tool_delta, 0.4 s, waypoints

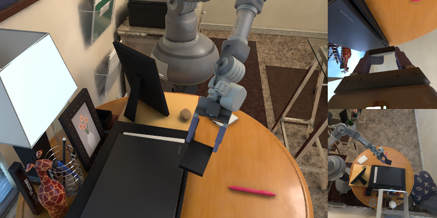R 108 550 523, -35 67 -65, 91 9 -40, 66. Camera 1468, 0 63 77, 100 0 0

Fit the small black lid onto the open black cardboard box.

R507421507548500535494
